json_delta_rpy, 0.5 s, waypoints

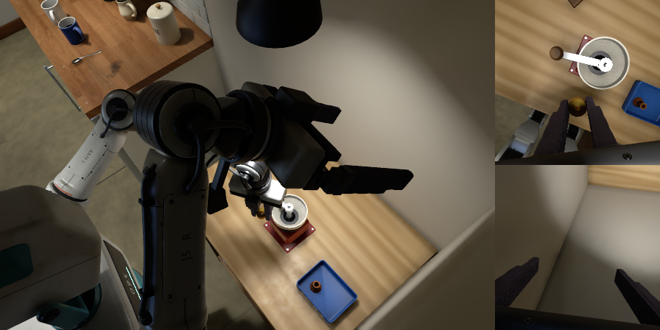R 554 -142 699, 77 -18 -62, 8 98 -18, 128. L 484 47 204, -1 0 -100, 60 -80 0, 28. Base. Camera 325 -302 1092, 20 48 -85, 84 -53 -10

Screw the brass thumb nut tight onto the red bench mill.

{"right": {"position": {"x": -0.1, "y": -0.2, "z": 0.0}}, "left": {"position": {"x": 75.2, "y": -12.9, "z": -3.4}, "rotation": {"roll": 0.1, "pitch": -0.4, "yaw": 20.1}, "grip": 0.00}}
